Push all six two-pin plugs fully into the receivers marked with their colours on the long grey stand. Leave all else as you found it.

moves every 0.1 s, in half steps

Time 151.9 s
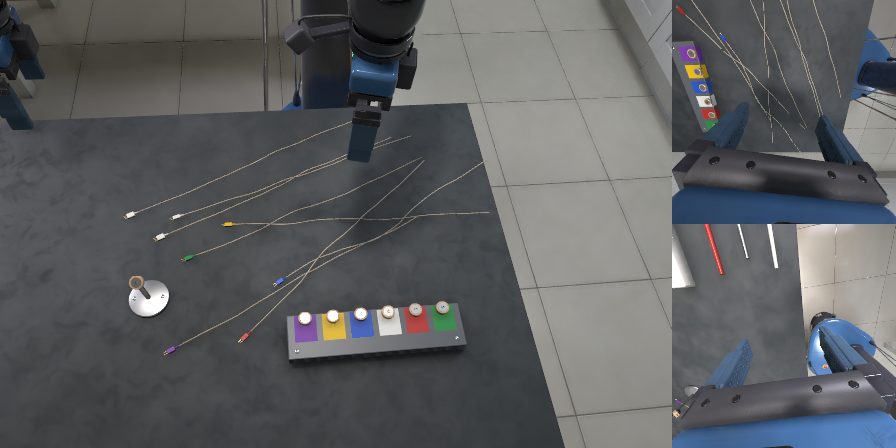C561 R389651385495600494487505599094e441599451 L513629360496600497512503599094e546595431

R500500500500500500460 L500500500500500500460
R507500495498504499460 L504500500498504499460
R518498489495512497460 L514502499497512498460
R533498480490522497500 L526506499495524497500
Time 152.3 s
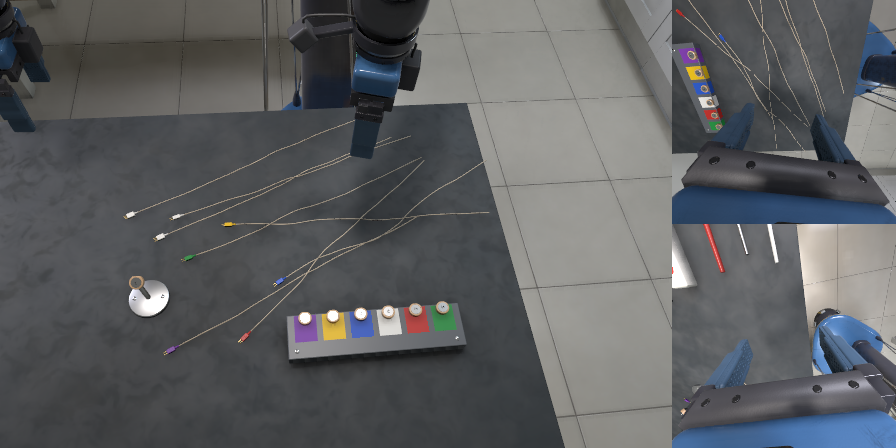C561 R392651383496600492494508599090e442599452 L515630360497600496519505598073e547595432

R549496468489534496500 L538510499492534498460
R564496458483544493460 L550512497489544496460
R575496451480552491460 L559514497486554492463
R580496447478556490460 L564516498486558492500
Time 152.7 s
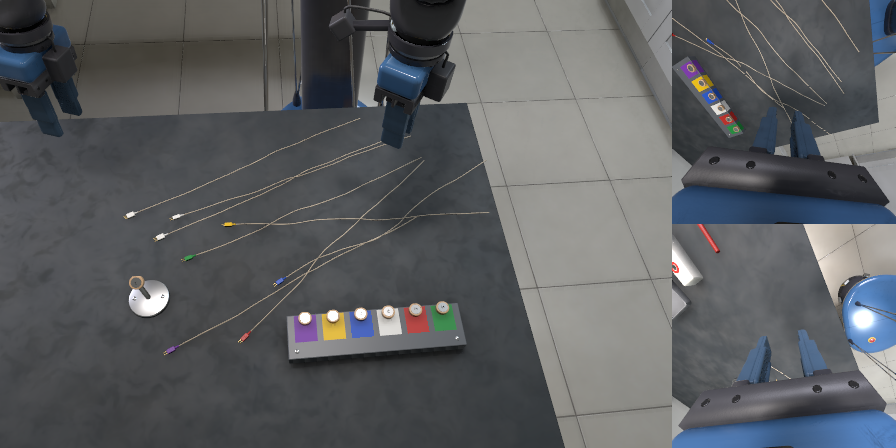C561 R407650373497598480530520593032e446599455 L526633359498599488553511584015e551597438

R581496445478556490500 L565516496485560494500
R581496445478558490500 L563514495483560493500
R580496447477558489500 L562514497484560491500
R578494446477558489500 L562516497486560492500
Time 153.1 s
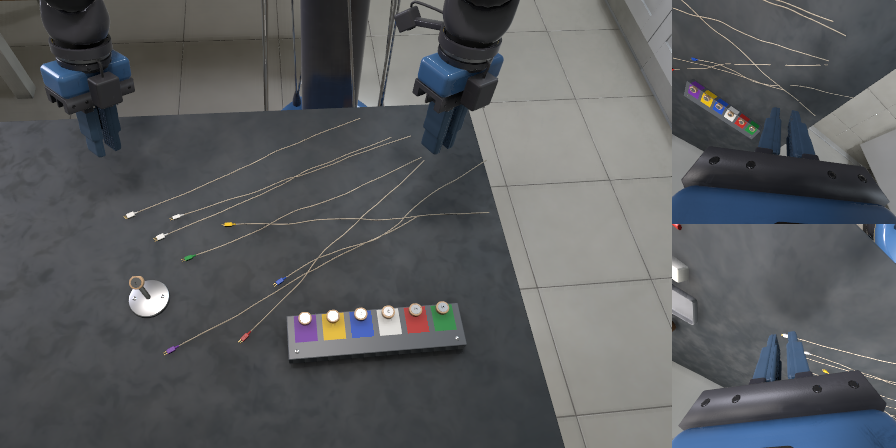C561 R425649361492594466568530567014e449600458 L541636358495597478586515549014e556599447

R578494446478558490500 L561516498485558494500
R578494446478558490500 L561514498483558493500
R577496447477558489500 L562516497484560491500
R577496447477558489500 L560516496484560491500
